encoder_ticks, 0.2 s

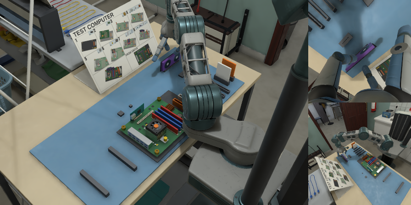R joints -17 58 55 49 1 76 -42, 613 -289 114, -1 0 -100, 100 1 -1, 27, tips 0 -23 157, 124 0 138, 0 23 157, -124 0 138. Torso joints 579. Base. Camera -167 724 1070, 46 -52 -72, -75 -66 1
1849,2705,2673,2608,2061,2916,1569,27,0,-23,157,124,0,138,0,23,157,-124,0,138,579,0,0,2048

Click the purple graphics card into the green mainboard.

1855,2703,2686,2606,2055,2899,1571,27,0,-23,157,124,0,138,0,23,157,-124,0,138,579,0,0,2048
